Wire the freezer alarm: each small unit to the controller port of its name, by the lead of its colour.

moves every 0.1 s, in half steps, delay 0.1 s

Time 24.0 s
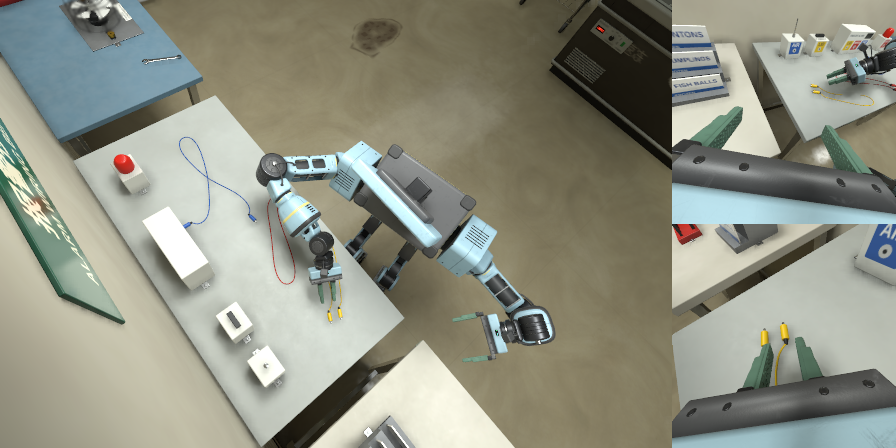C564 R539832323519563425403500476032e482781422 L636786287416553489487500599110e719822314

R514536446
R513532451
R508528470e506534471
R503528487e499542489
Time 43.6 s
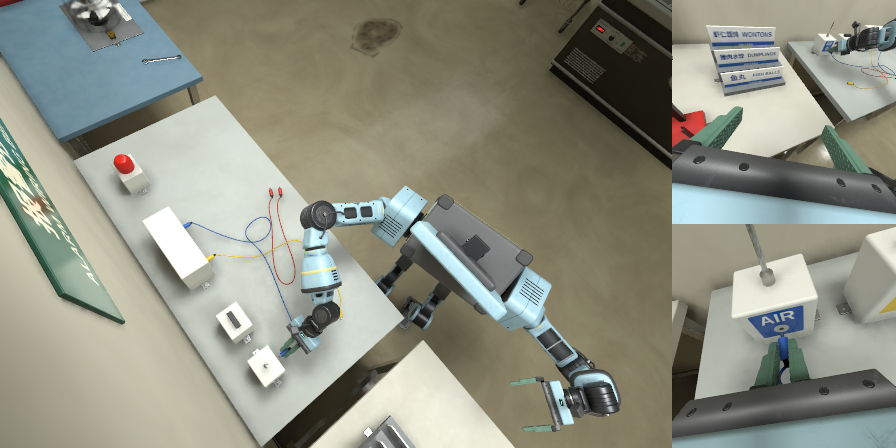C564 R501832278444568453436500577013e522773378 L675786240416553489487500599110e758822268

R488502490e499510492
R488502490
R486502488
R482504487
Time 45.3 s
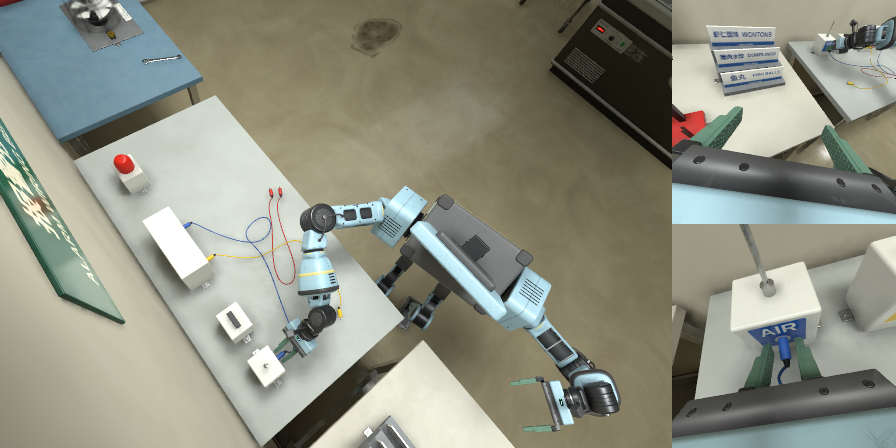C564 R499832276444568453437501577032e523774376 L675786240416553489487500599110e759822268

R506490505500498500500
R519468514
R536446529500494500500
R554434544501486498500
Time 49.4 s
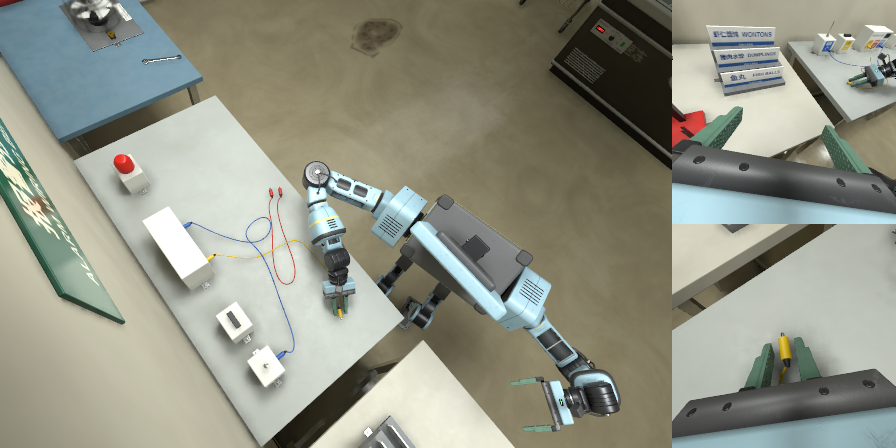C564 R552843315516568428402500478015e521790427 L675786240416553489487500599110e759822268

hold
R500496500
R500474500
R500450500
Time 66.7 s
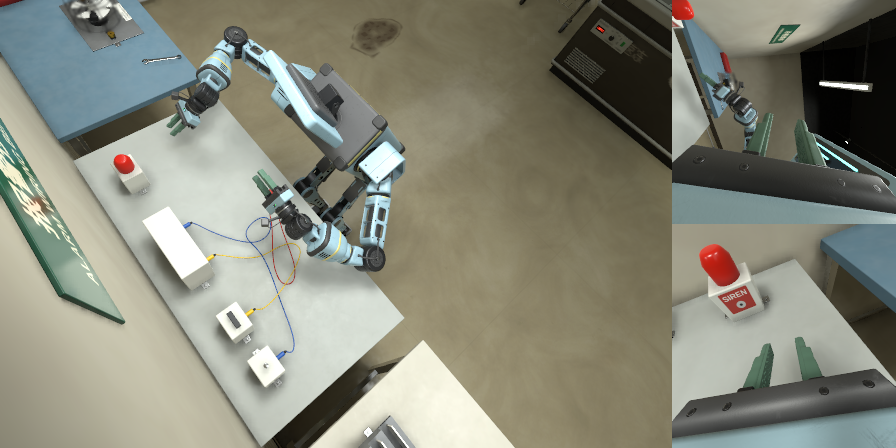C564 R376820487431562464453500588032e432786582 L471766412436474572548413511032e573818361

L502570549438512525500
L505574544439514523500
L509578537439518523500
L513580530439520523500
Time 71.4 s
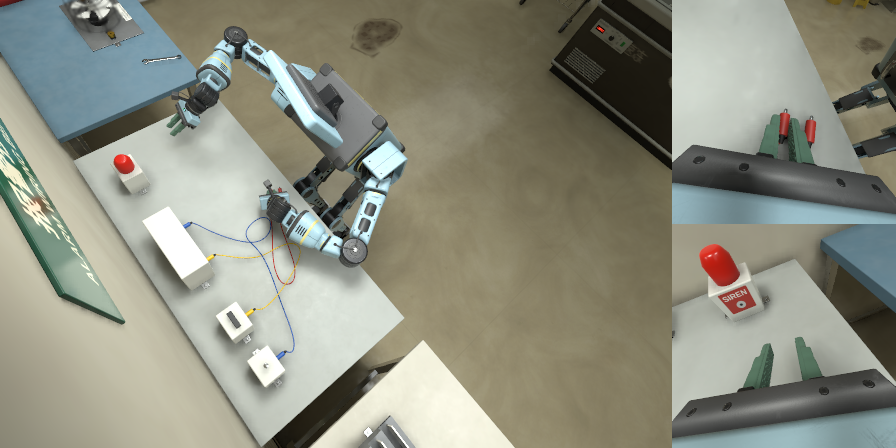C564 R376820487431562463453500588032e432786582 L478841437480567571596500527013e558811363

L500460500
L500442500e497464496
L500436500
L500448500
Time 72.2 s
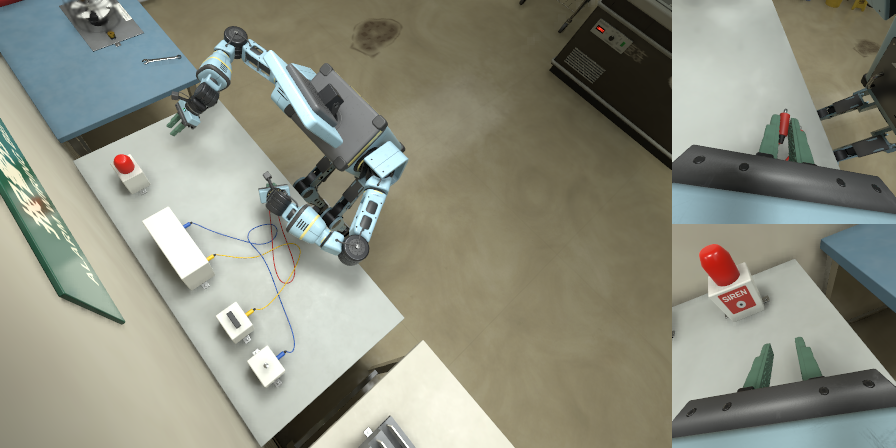C564 R376820487431562463453500588032e432786582 L478827437480567571596500527013e557803363

L479496484500480500500
L471494475500470500500
L465494469500464500500
L463494468499462502500
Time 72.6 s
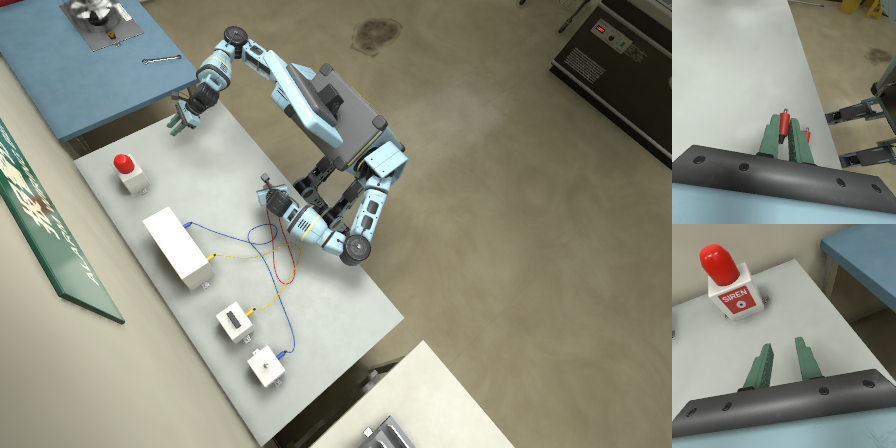C564 R376820487431562463453500588032e432786582 L474826433468567567590500543013e559801362

L462494465499462502500
L462494465500460500500
L462494465500460500500e508470498
L464492466498462499500
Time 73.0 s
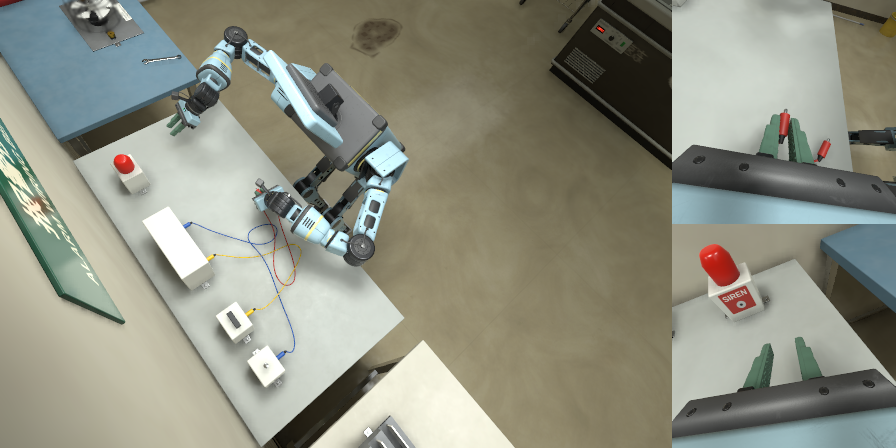C564 R376820487431562463453500588032e432786582 L466825426451567555574500567013e561797361

L465494464498462499500
L465496464500462500500
L465496464499462502500
L466494463499462502500
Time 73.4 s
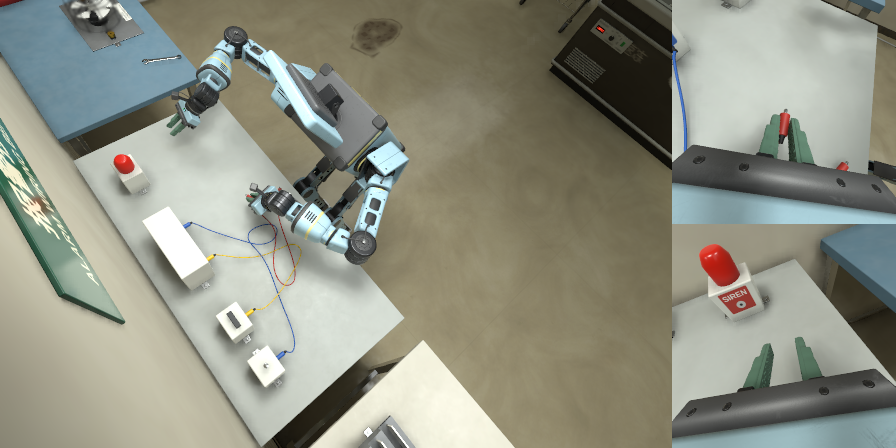C564 R376820487431562463453500588032e432786582 L458824418438567539553500585013e560792362

L466496463500460500500
L466498463500460500500
L466498463500462500500
L468496464500462500500e475480511
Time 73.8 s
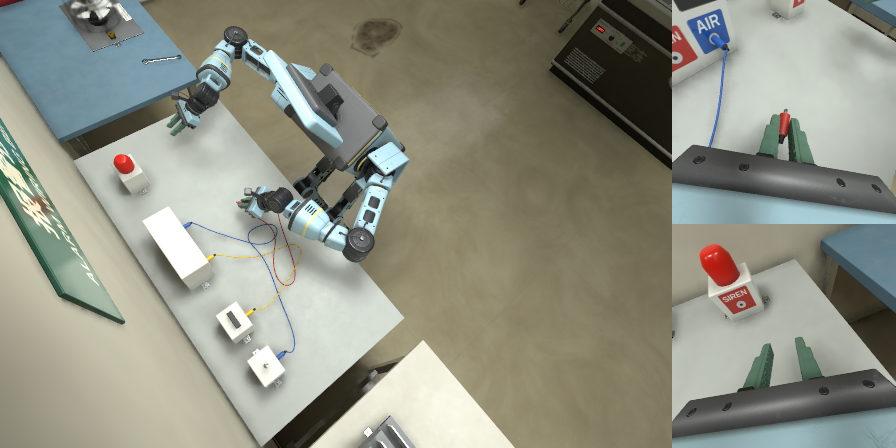C564 R376820487431562463453500588032e432786582 L451824410429567520527500596013e557789363

L468498464500460500500
L468500464500460500500
L470502463500462500500
L470504463500462500500
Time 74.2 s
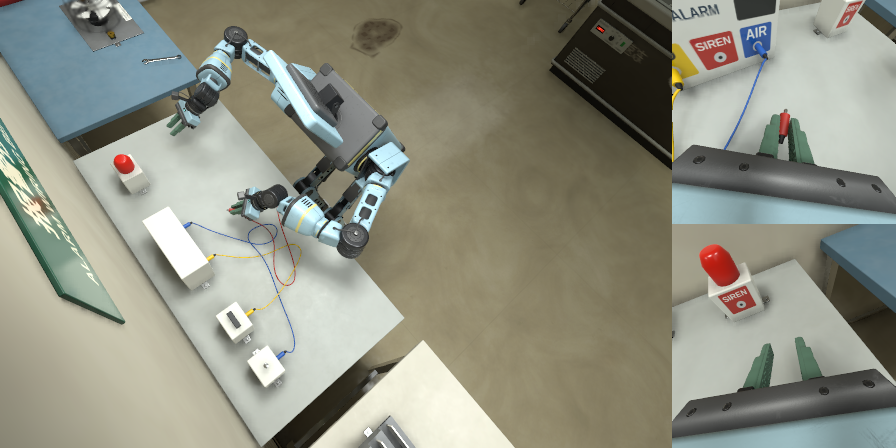C564 R376820487431562464453500588032e432786582 L444823402426568499499500600013e550787366

L470506463500462500500
L469506462498460499500
L467508461498460499500e457496524
L465512460500462500500e455494528
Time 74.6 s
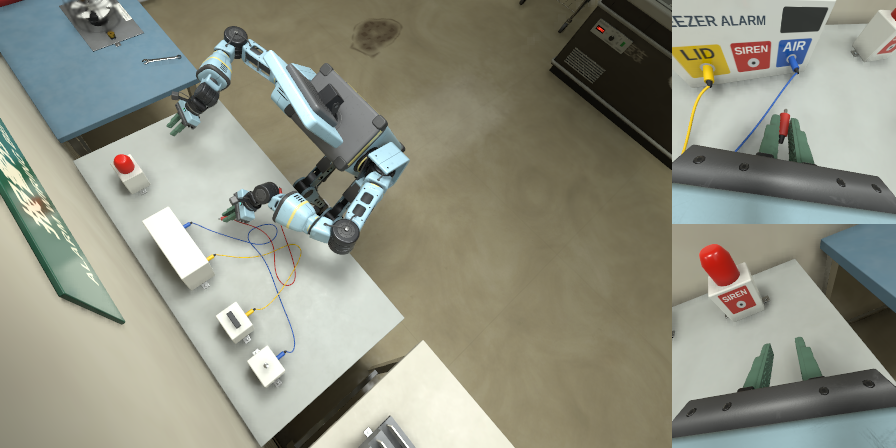C564 R376820487431562464453500588032e432786582 L437824394430568478470500595013e542787370

L466514458499462502500e454500529
L465516460499464502500
L466520463500468500500
L468520466500474500500
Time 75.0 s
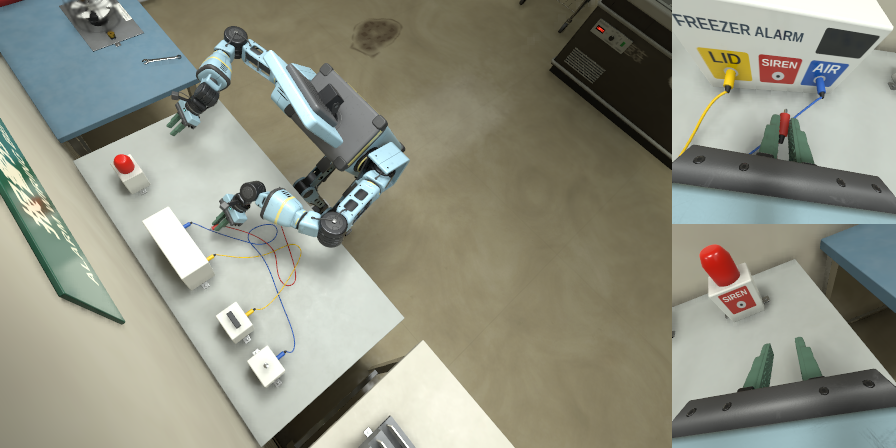C564 R376820487431562464453500588032e432786582 L430828385438568460445500584013e532788377

L475518475500480500500
L487510486
hold
hold
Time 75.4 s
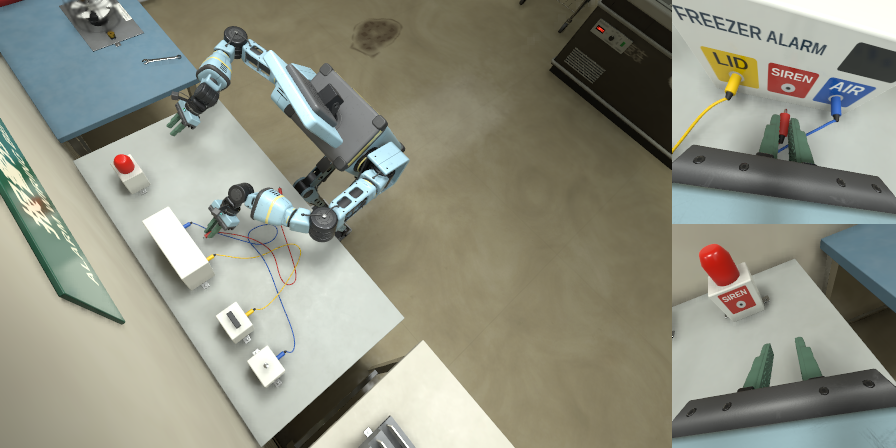C564 R376820487431562464453500588032e432786582 L425831380444568453436500577013e528790380

hold
L487500490500498500500
L477500480
L475500479501498498500
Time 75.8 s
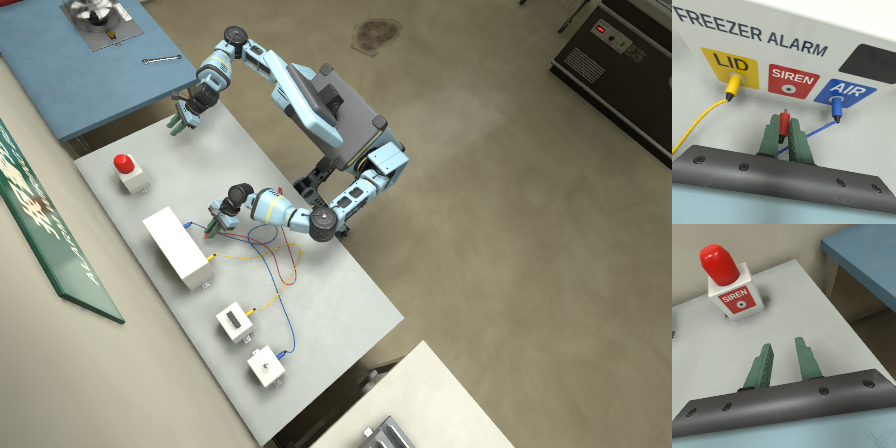C564 R376820487431562463453500588032e432786582 L424831379444568453435500576013e527790381

L478498481
L484498487
L488500489
L487500490
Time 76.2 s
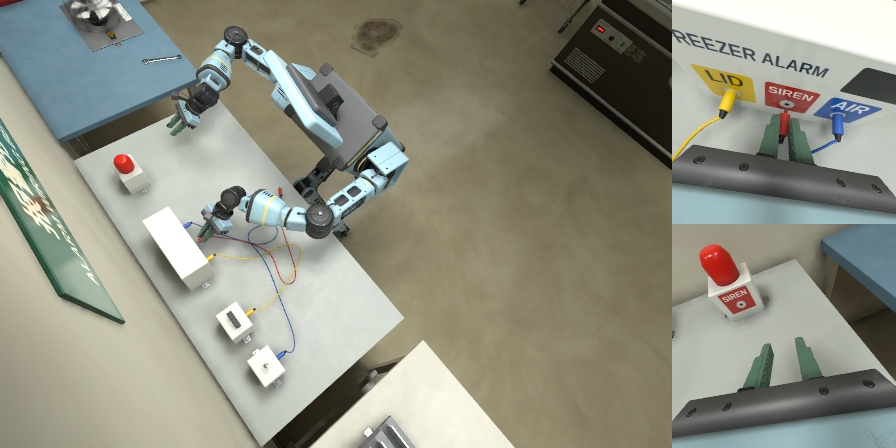C564 R376820487431562463453500588032e432786582 L420831375445569453435500576013e524791383

L487500490
L488502489
L486502488
L483502486
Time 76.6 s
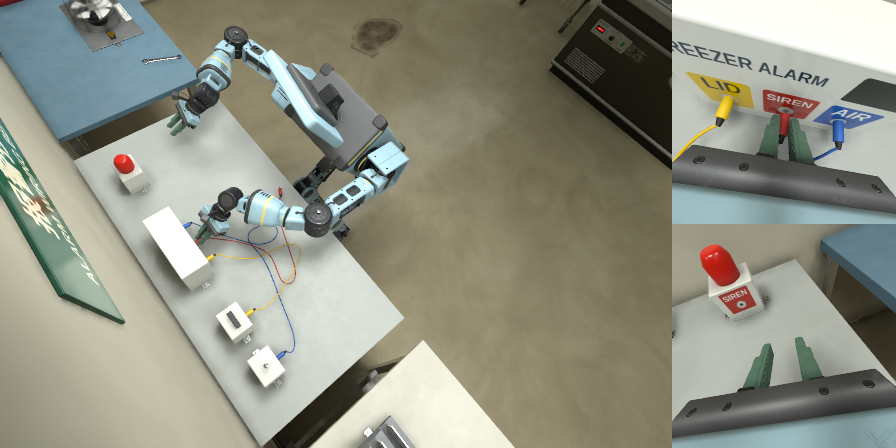C564 R376820487431562463453500588032e432786582 L418831374445569453435500576013e523791385

L480504482
L480504482
L488504489
L494502494
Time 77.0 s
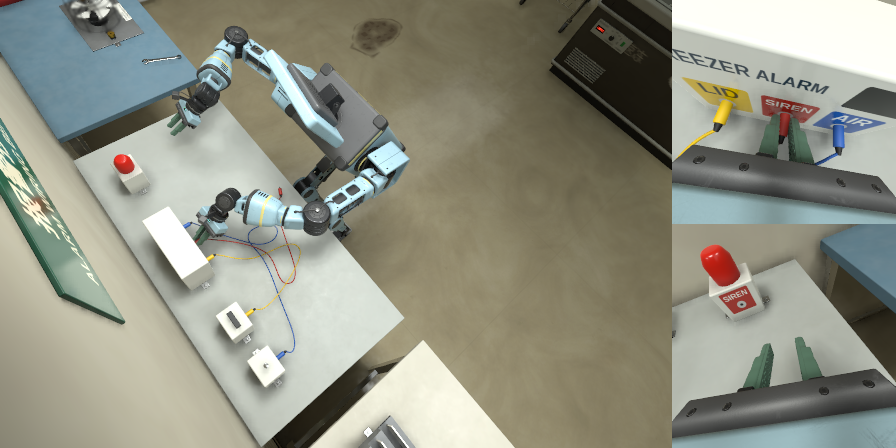C564 R376820487431562463453500588032e432786582 L417831373446570453435500576013e522792386

L502500501
hold
L502500501
hold
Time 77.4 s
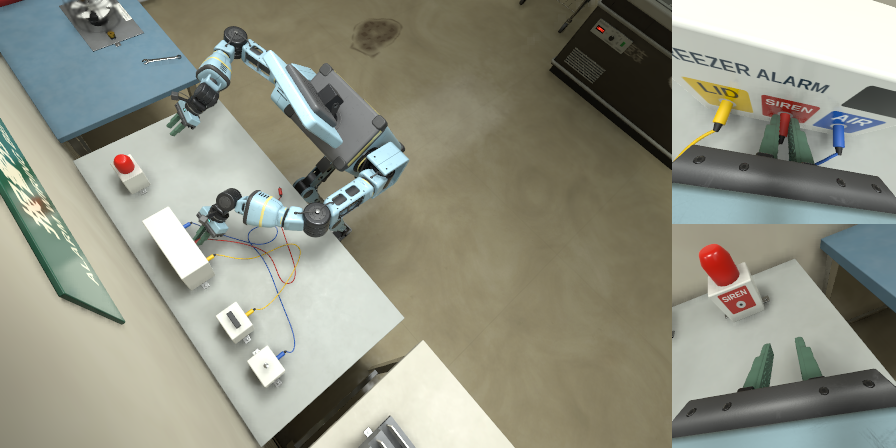C564 R376820486431562463453500588032e432786582 L417831373445569453435500576013e523792385

hold
R509480505499494502500 L502500501500500500519
R518456512498488503500 L503496504
R531436522497482505500 L514476512500502500500
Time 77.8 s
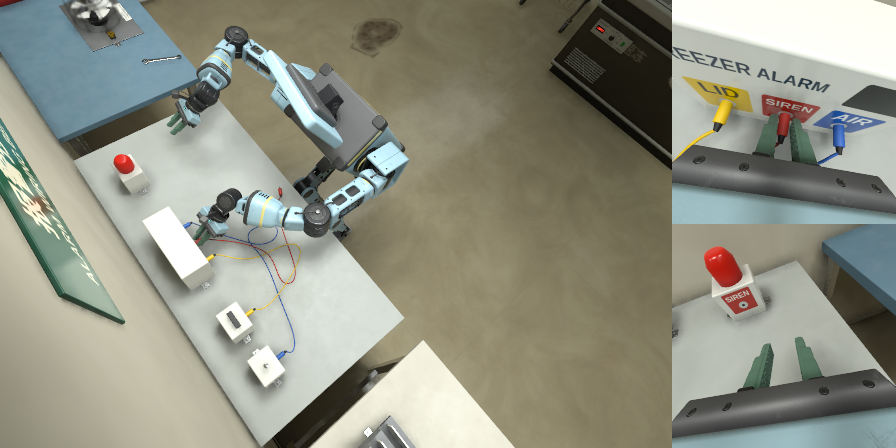C564 R377815488432561460449500586032e433787585 L417831373445569453435500576032e523791385

R538432526497478505500 L526454524500506500500
R534444521495478504500 L544440536500514500500e541458468
R525464516496484503500 L553442548500524500500
R514484508499492502500 L556458547500532500500
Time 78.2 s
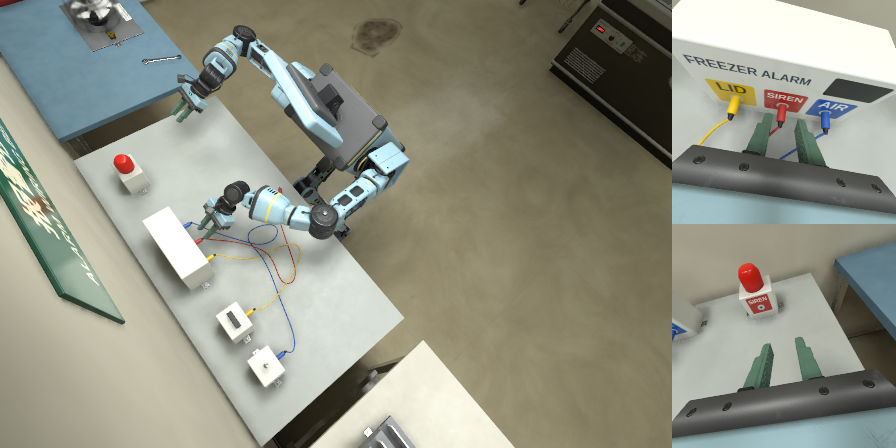C564 R384804492436558449437500578032e439792592 L425819381440568458443500582032e531784378

L552476543501538498500
L549490536501540498500
L545494534500540500500
L546498533500540500500
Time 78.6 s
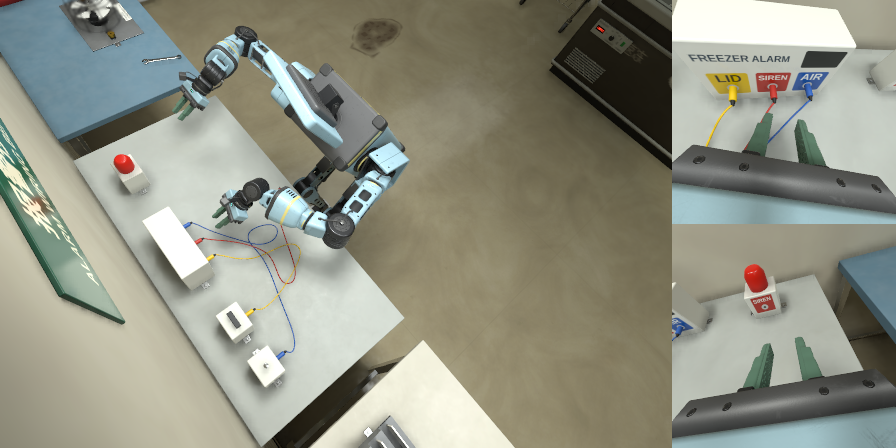C564 R385803492437557448437500577032e439792593 L436816389431568477468501595032e543784370

L546500533501540498500e555502471
L544502532501538498500
L544502532500538500500
L547504531500540500500
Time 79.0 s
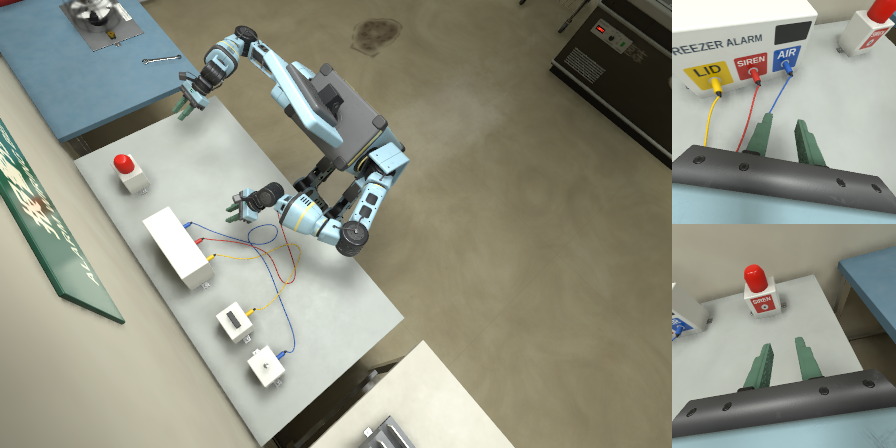C564 R385803493437557448437500577032e439792593 L446816396427568497497501600032e555785364

L547502531501540498500
L547504531503540499500
L547506531503538499500
L548506529500538500500
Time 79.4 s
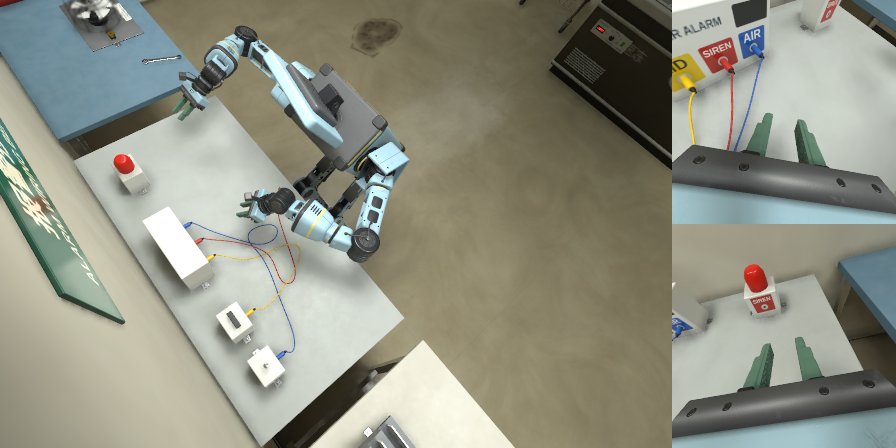C564 R385803492437557448437500577032e439792593 L456817403429568519525500597032e564789361

L547508531500540500500
L549508532500540500500
L550510530501540498500
L550510530501540498500e524516495
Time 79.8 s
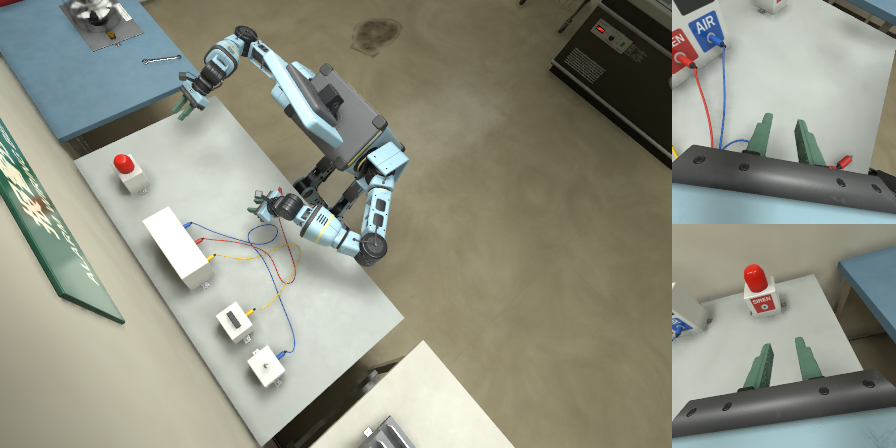C564 R385803492437557448437500577032e439792593 L467818409438568538552500585032e571793359

L550512530500540500500e520512497
L551512528500540500500e518520496
L551512528500540500500e513522498
L548516529501538498500
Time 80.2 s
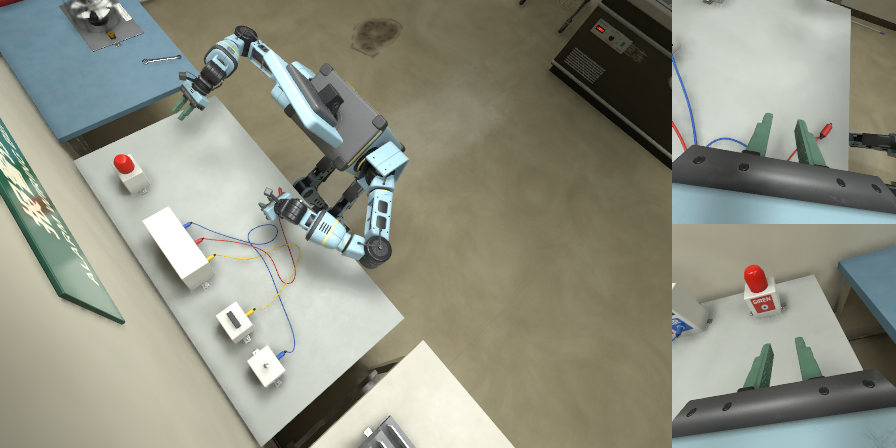C564 R385804493437558448437500577032e439792593 L477821416451568554575500567032e575797359

L545514530500538500500
L544520532500540500500
L540522531500540500500
L534524530501538498500
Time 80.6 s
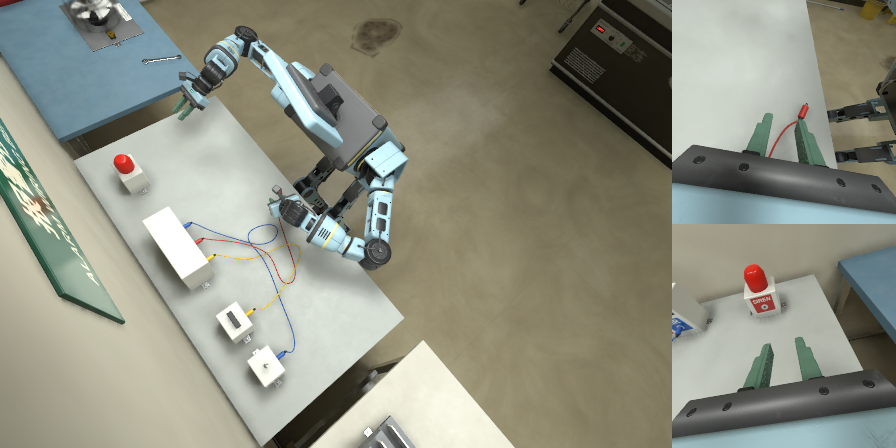C564 R385803492437557448437500577032e439792593 L487825422469568566591500542032e574802359

L526524528501534498500
L516524525500526500500
L507522520500518500500
L503512511500510500500
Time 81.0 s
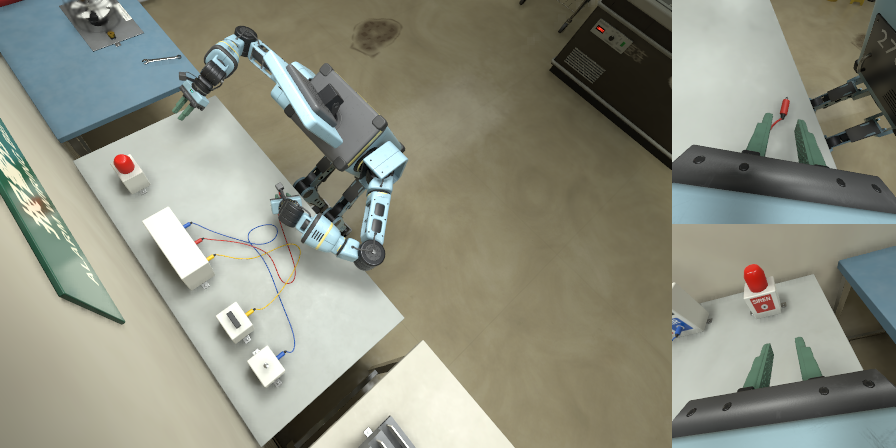C564 R385803493437558448437500577032e439792593 L491830428483568571597500524032e570805359

hold
hold
L494514519
L488528539e474502506
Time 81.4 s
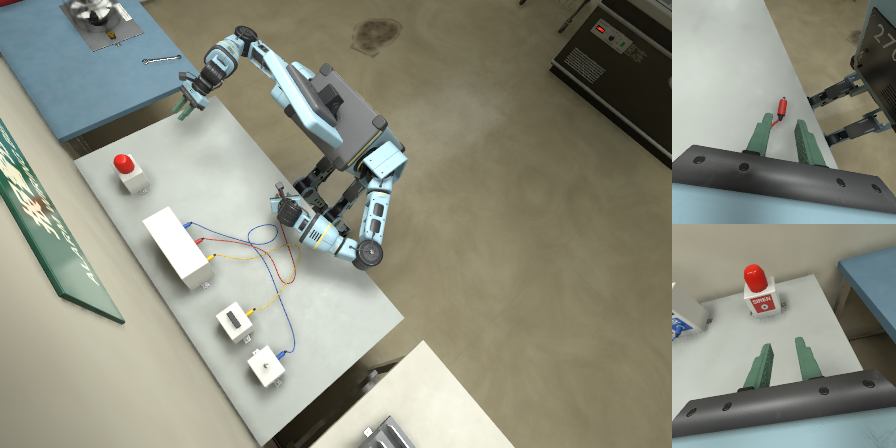C564 R385803492437557448437500577032e439792593 L490831429484568571598500522032e568806360

L487534548e468506508
L489530544
R500498500 L494530531
L497526514
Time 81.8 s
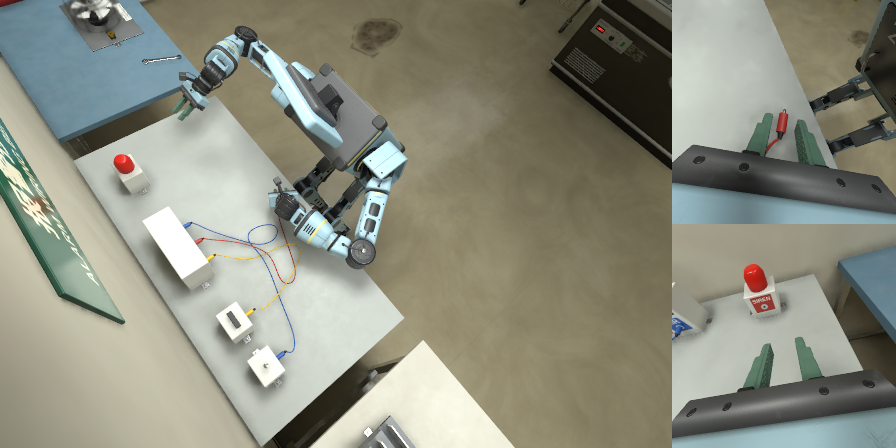C564 R385803493437557448437500577032e439792593 L488838438484568571598500522032e563808361

L500520504
L500512500
L500506500
hold
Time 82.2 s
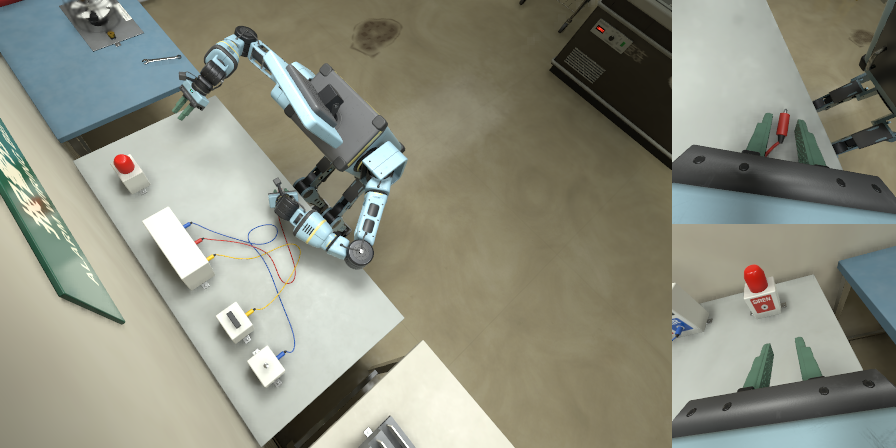C564 R385803493437557448437500577032e439792593 L488841439484568571598500522032e563810361

hold
L500500500500500500468
hold
hold
hold
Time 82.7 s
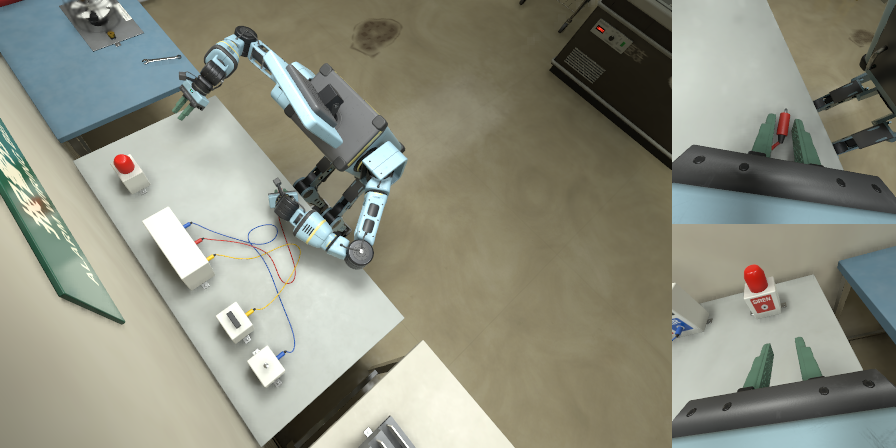C564 R385803493437557448437500577032e439792593 L488841439484568571598500522014e563810361

L500496500
L500474500
L500448500
L500436500
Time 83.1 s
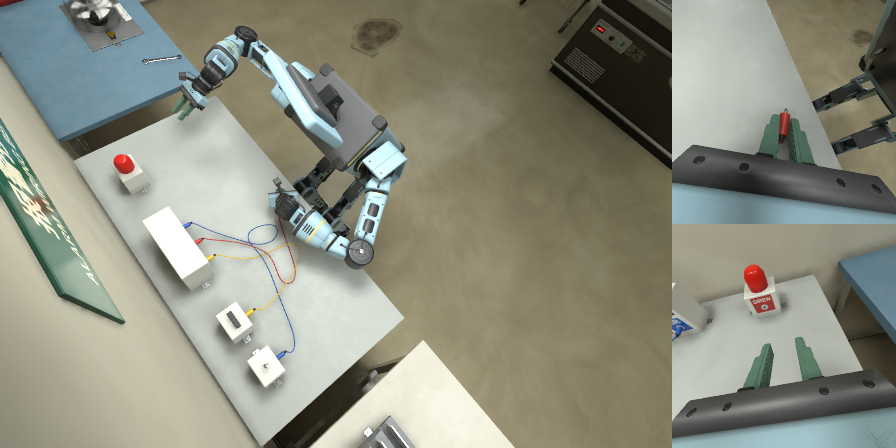C564 R385803492437557448437500577032e439792593 L488838439484568571598500522014e562807361

L500440500
L498462499
hold
hold
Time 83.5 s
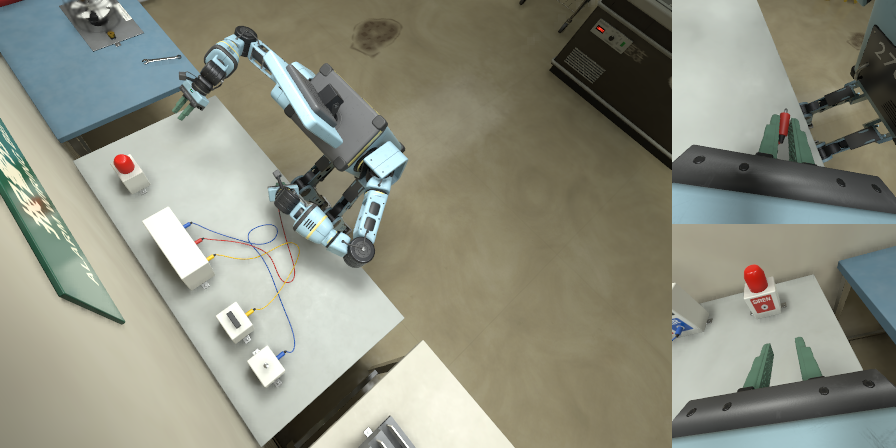C564 R385803493437557448437500577032e439792593 L488827439484568571598500522014e561804361

hold
B501498497
B503493487
B507486474
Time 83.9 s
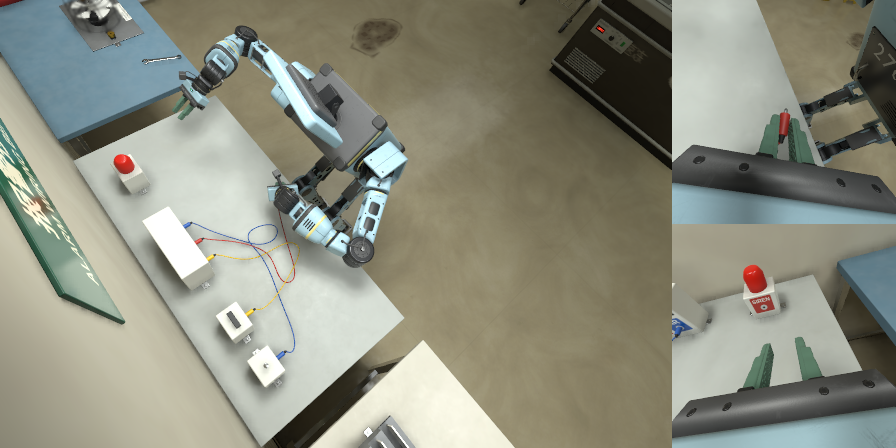C564 R384803495436557449438500578032e439792595 L486827440485568572598500521014e558804362

B510479460
B512473449
B514469441
B515467437
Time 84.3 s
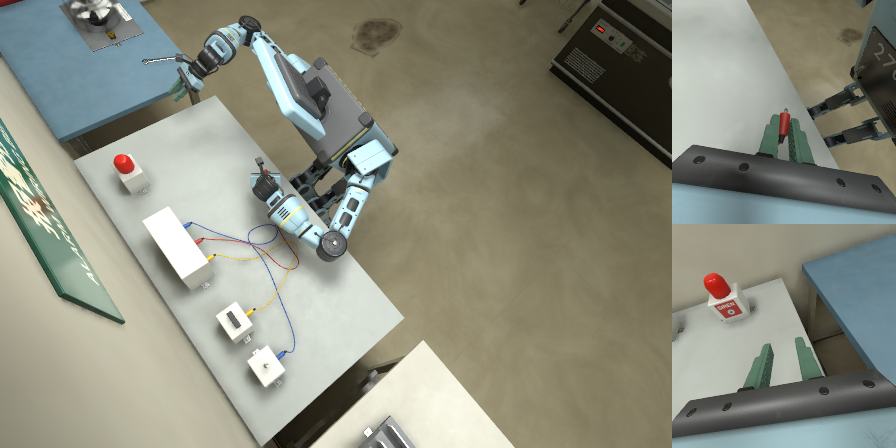C564 R374803526429557459450500586032e443792616 L467827456495568573600500506014e528804368

L500500500 B516465435
B516466436
B514468440
B512473447
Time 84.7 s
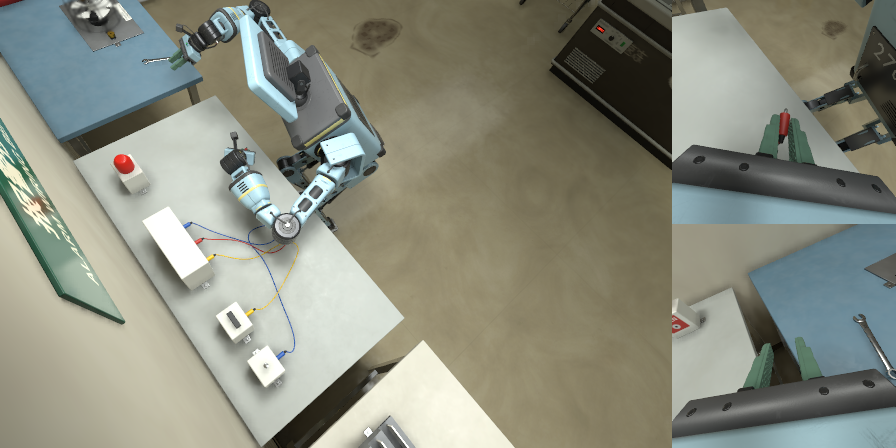C564 R366803572422558474469500595032e452792643 L443828485511568572599500485014e488804384

B510478458
B507485470
B504492484
hold
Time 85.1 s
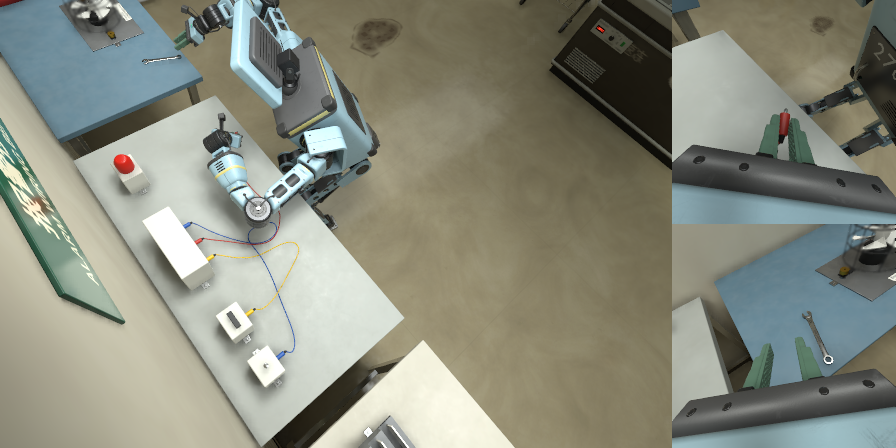C564 R367804589421558480476500597032e459792656 L436828497516568571598500478014e470804395

hold
hold
hold
hold
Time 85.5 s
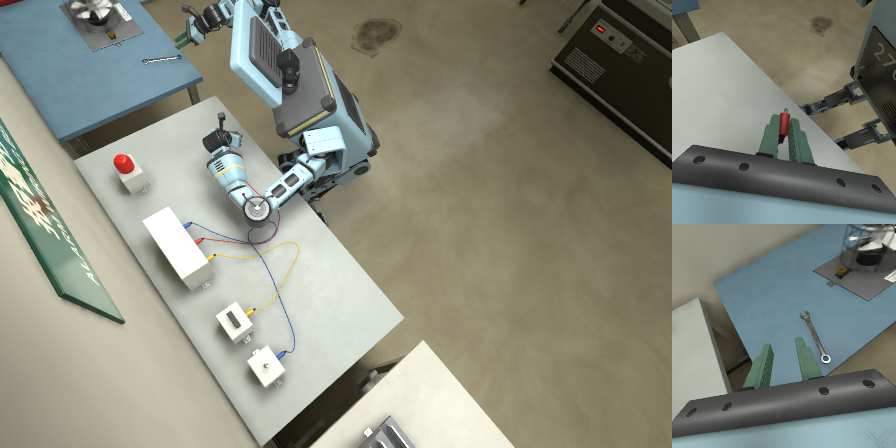C564 R367803589421557480476500597032e459792656 L437827496516568571598500478014e470804394

hold
hold
L490498497500490500500
L478496493500480500500
L469496488500472500500
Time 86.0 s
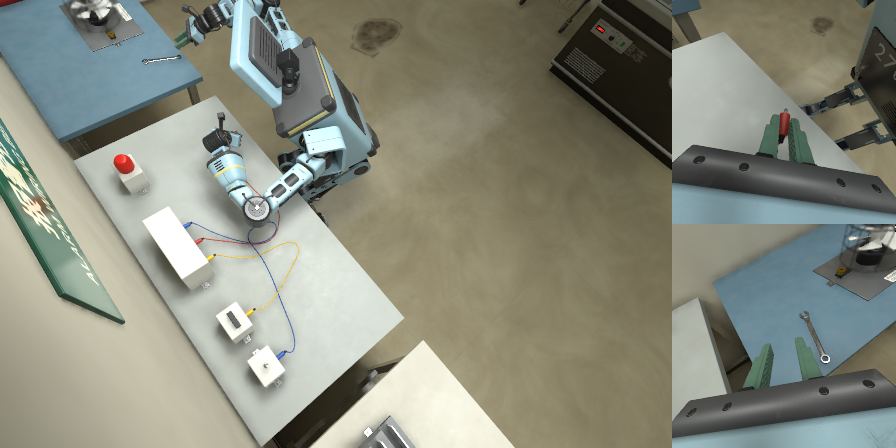C564 R367803589421557480476500597032e459792656 L435827496513568572599500483014e471803393

L463494488500466500500
L459494487500464500500
L459494485500462502500
L459494485500462502500
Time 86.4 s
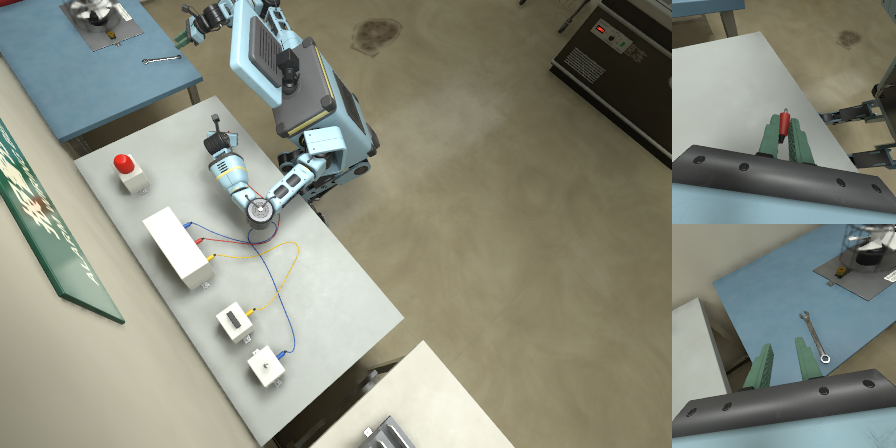C564 R367803589421557480476500597032e459792656 L427826493495568573600500507014e474801391

L459494483500462500500e510476493
L459496485500464500500
L459496483500464500500
L459496483500462500500
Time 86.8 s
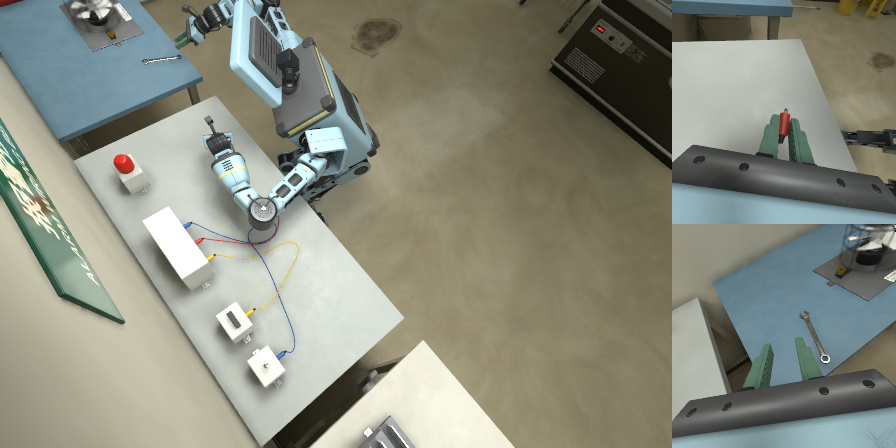C564 R367803589421557480476500597032e459792656 L418825490475568569594500534014e476797390

L459496481500462500500
L459494481500462502500
L461496481500462500500e496476506
L461496483500462500500e494478506
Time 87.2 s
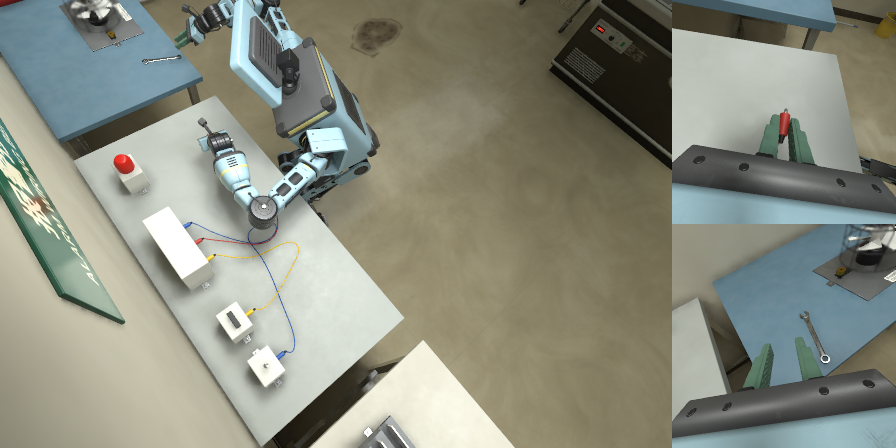C564 R367803589421557480476500597032e459792656 L410824486457568559581500559014e476793390

L461496481500462500500
L461496481500462500500
L461498479500462500500
L461498479500462500500
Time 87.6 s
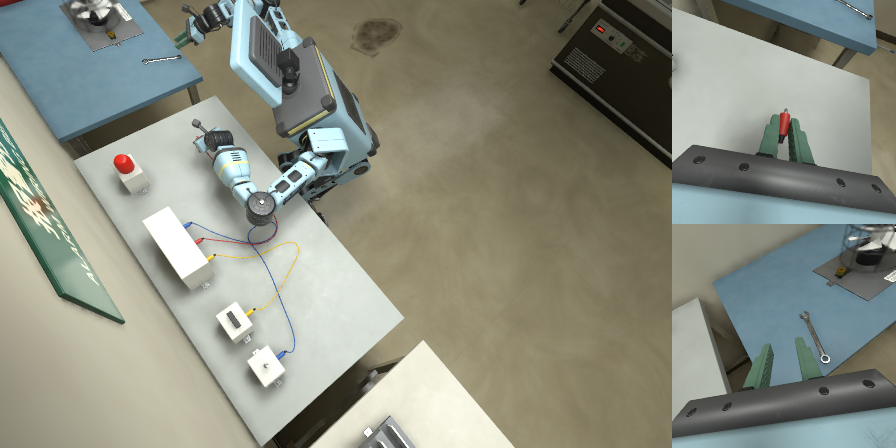C564 R367803589421557480476500597032e459792656 L401823482442568545561500579014e473791392

L463498480500462500500
L463498480498462500500e477490521
L463498480498464500500e476484523
L463498480500464500500
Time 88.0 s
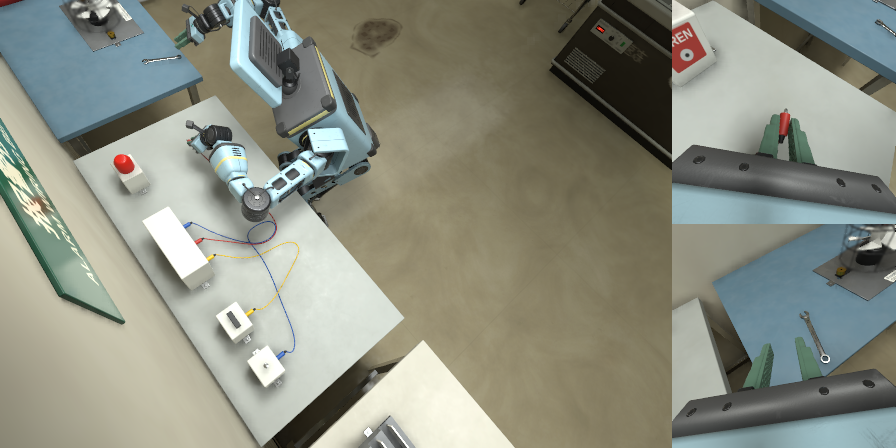C564 R367803589421558480476500597032e459792656 L393823477433569527537500593014e468789397

L463500480500462500500
L465502480500462500500
L465502480500462500500
L465502478500462500500
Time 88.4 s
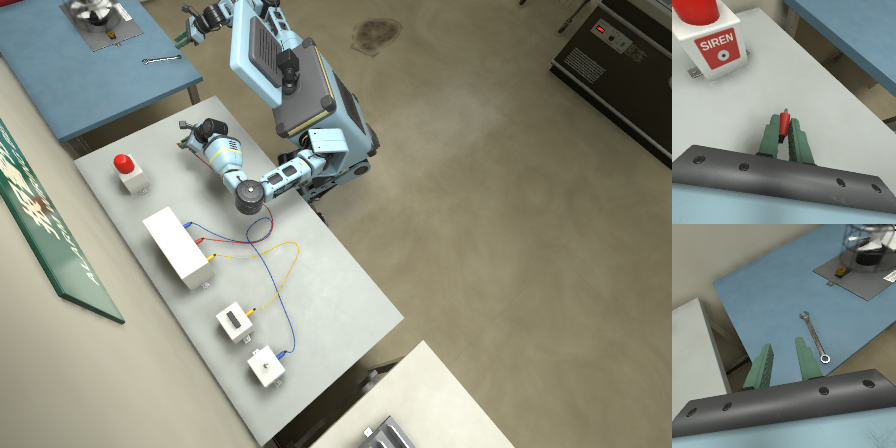C564 R367803589421557480476500597032e459792656 L385823473428569508510500599014e462788403

L465504478500464500500
L465504478500464500500e474494534
L465506478500462500500e473490538
L466506476500462500500
